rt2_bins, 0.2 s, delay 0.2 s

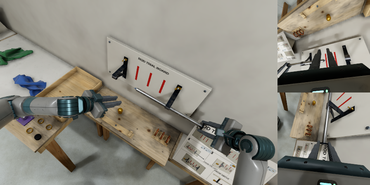R 711 -258 318, 43 45 -78, 86 5 50, 33. L 586 155 286, 81 -25 -53, 30 96 0, 25. Base. Camera 231 -115 951, 56 25 -79, 56 -82 14

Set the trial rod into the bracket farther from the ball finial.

0 128 132 128 128 128 128 209 130 120 123 128 132 131 206 128 128 128
